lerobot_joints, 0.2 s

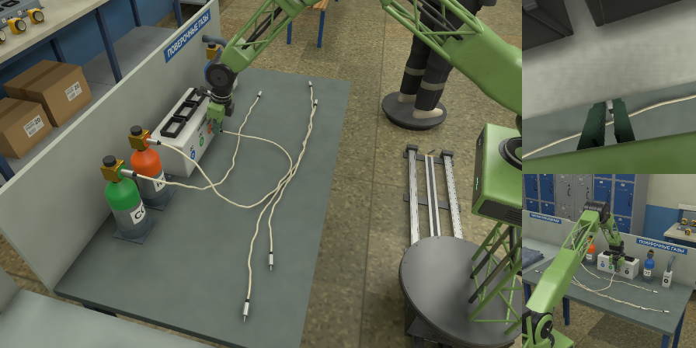R joints -13 53 86 -1 31 4, 992 217 46, 17 3 -98, 17 -99 0, 13. Torso joints 663. Base. Camera 428 1042 797, 31 -65 -69, -90 -43 0
{"j1.pos": -13.3, "j2.pos": 53.0, "j3.pos": 86.1, "j4.pos": -1.1, "j5.pos": 31.0, "j6.pos": 4.4, "grip.pos": 12, "t1.pos": 662.9, "forward.pos": 0.0, "left.pos": 0.0, "turn_left.pos": 0.0}

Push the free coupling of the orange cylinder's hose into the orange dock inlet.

{"j1.pos": -13.3, "j2.pos": 53.5, "j3.pos": 85.1, "j4.pos": -1.9, "j5.pos": 30.4, "j6.pos": 5.0, "grip.pos": 0, "t1.pos": 662.9, "forward.pos": 0.0, "left.pos": 0.2, "turn_left.pos": 0.0}
